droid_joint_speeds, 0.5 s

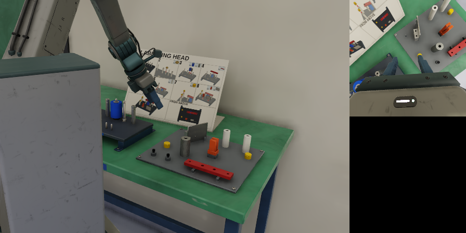R joints 71 22 16 115 -56 32 -92, 274 -488 149, -9 -51 -86, -98 18 -1, 56. Torso joints 532. Base. Camera -563 118 497, 72 -60 -36, -62 -78 5

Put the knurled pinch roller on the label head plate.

[0.65, 0.00, 0.04, 0.23, 0.00, -0.64, -0.91, 0.49, 0.000, 0.000, 0.000, 0.000]
